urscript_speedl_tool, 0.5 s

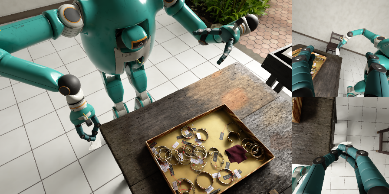R -209 693 353, 17 94 -30, -78 -6 -63, 0, tips 0 -3 146, 12 3 146, -12 5 148. L 243 466 621, -82 7 -57, -56 -27 78, 126, tips 0 75 145, 12 -74 147, -12 -74 147. Camera 1603, 0 78 62, 100 0 0

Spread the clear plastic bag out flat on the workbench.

speedl(in_tool([-0.031, -0.080, 0.106, -0.59, -0.01, -0.01]), a=5) # right
rq_move(255) # right
set_thumb([0.000, 0.000, 0.000]) # right
set_index([0.000, 0.000, 0.000]) # right
set_middle([0.000, 0.000, 0.000]) # right
speedl(in_tool([0.000, 0.000, 0.000, 0.00, 0.00, 0.00]), a=5) # left
rq_move(0) # left
set_thumb([0.000, 0.000, 0.000]) # left
set_index([0.000, 0.000, 0.000]) # left
set_middle([0.000, 0.000, 0.000]) # left
